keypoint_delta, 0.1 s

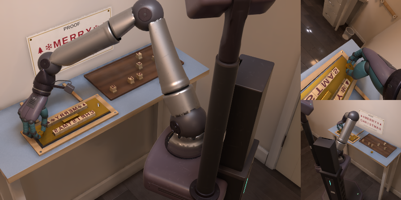R -353 979 940, 1 100 0, -54 1 -84, 17, tips 14 30 124, 24 61 125, 6 63 125, -10 40 61, -21 40 55. Base. Camera 1013, 1 66 75, 100 -2 0

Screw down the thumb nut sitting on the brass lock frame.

R501500500499501477499501523t502518494i499493498m500493497r500500498l500500499 B500500500
